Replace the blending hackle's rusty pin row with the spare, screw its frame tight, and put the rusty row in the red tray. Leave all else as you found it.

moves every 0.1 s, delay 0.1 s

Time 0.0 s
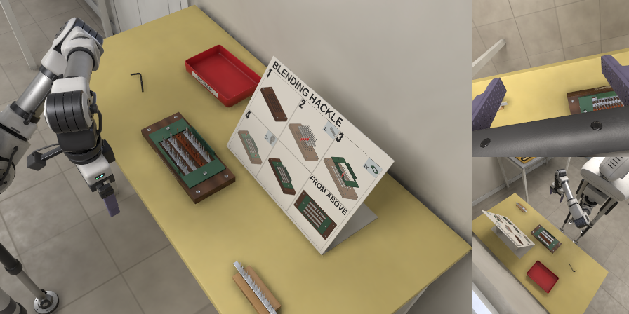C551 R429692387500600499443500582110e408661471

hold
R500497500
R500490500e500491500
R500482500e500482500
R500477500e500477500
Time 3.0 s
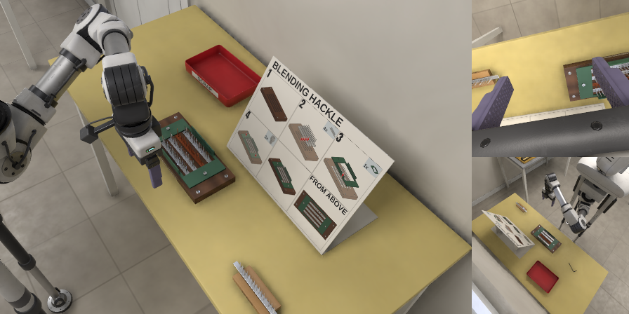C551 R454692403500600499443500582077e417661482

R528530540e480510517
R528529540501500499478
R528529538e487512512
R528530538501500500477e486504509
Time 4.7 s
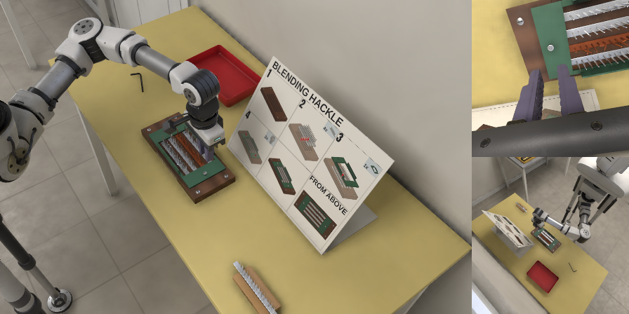C551 R480727438500600500443500582018e408677493

R496533499
R496534499
R498529499
R499521499
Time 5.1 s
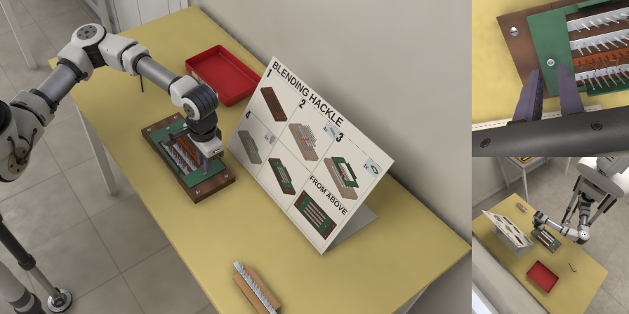C551 R478738438500600500443500582018e407682494

R500513499
R500507500
R500503500
hold
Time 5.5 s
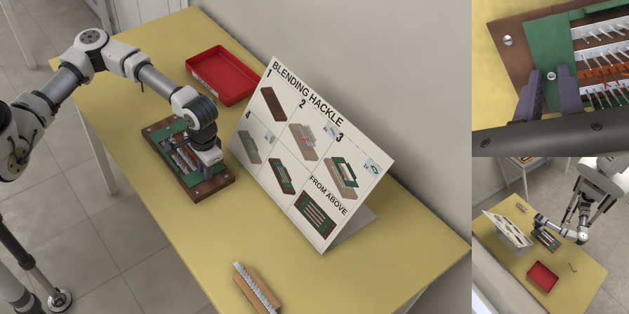C551 R478745438500600500443500582018e407685495

R500501500501500501482
hold
hold
hold
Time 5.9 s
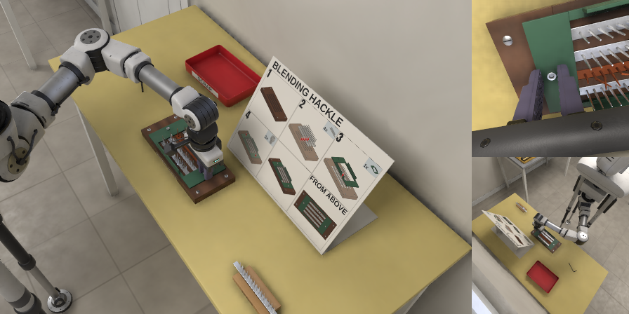C551 R478745438500600501443499582012e408685494

hold
hold
R500501499499497500500
R501501499499479499500
R501501499500459499500
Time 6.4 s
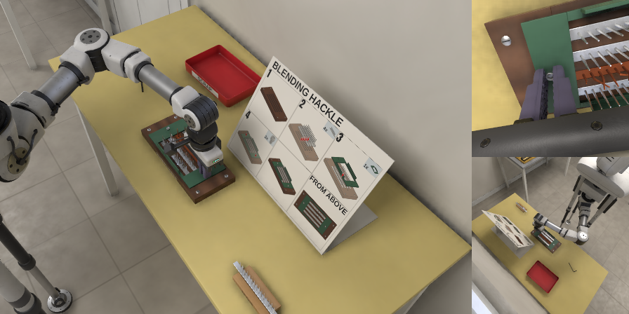C551 R478745438500600500439500579008e407684494

R501501499500448499500
R501501499500446499500
R501501499500445499500
R501501499500445499500
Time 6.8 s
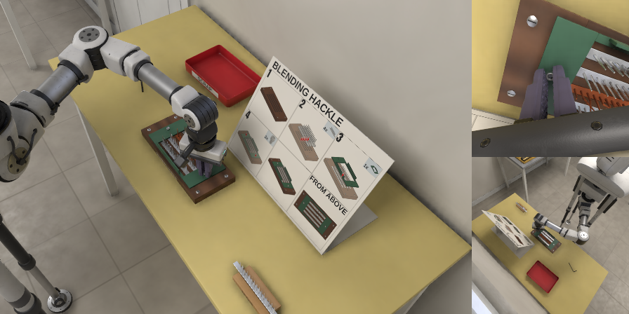C551 R478745438500600500404500528008e407683494

R501501499500445499500e501498499
R501501499500449499500
R501501499500468499500
R501501499500487499500
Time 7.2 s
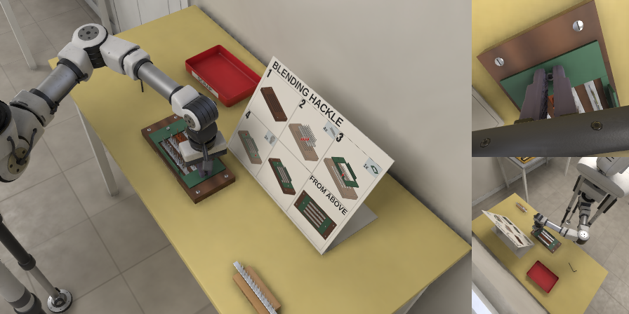C551 R478745438499600501412500453008e407681494

hold
hold
R500500500500500500500
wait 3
R500500500500500500510
R500500500500500500505
hold
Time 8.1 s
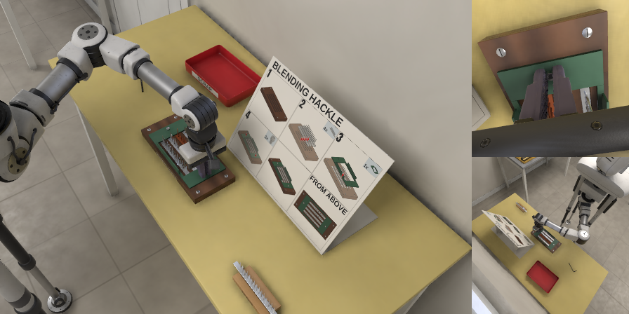C551 R478745438500600501418500443008e407680494

hold
hold
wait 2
R502501497
R504501495499500500500
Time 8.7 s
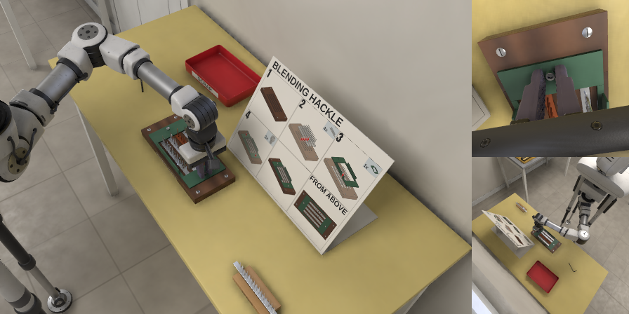C551 R478745438500600501418500443013e407680494

R501501493
R496501494
R492501500
R489501507
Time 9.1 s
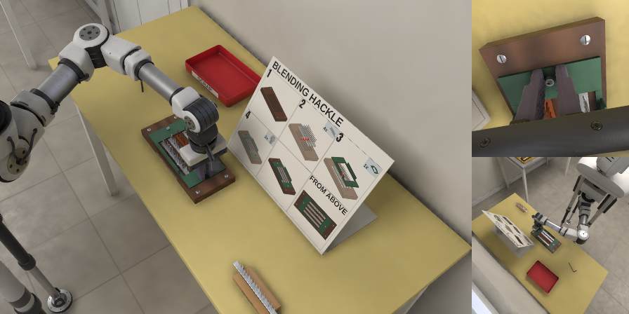C551 R478745436501600500418501443014e408680494

R494501512
R503501511
R510501503
R511501493
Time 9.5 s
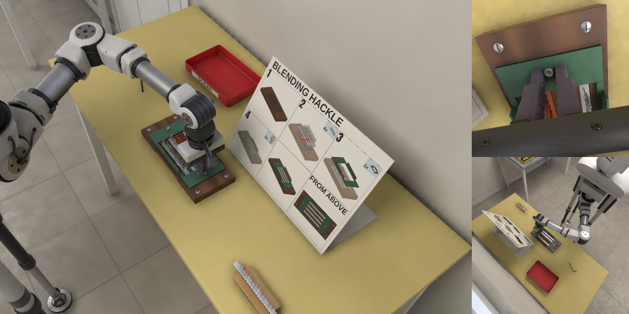C551 R477745439500600500418500443014e406681495

R506501489
R497501489
R490501497
R489501506
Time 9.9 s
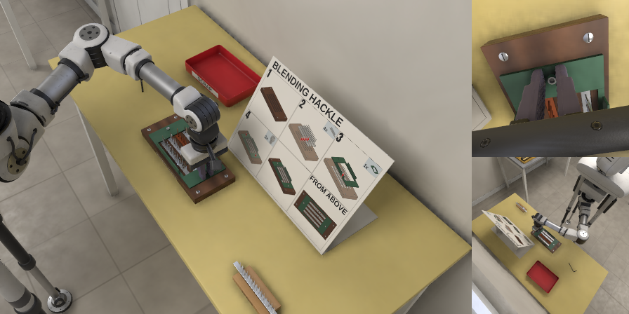C551 R478745436500600500418500443015e408680494

R494501511
R503501511
R510501504
R511501494
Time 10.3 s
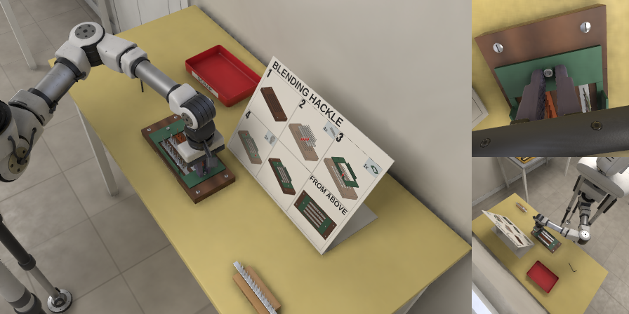C551 R477745439500600500417499444015e406681494

R507501489
R497501489
R490501497
R489501506
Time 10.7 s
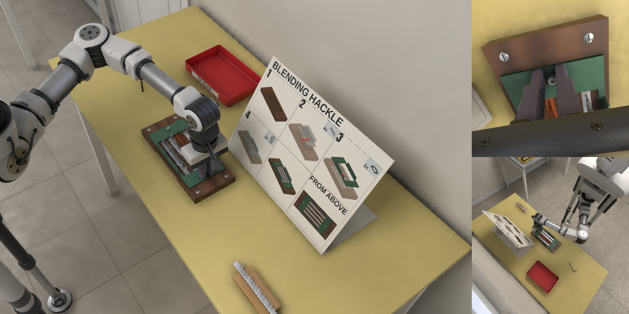C551 R478745436500600500418500443015e408680494

R494501511
R503501511
R510501504
R511501494
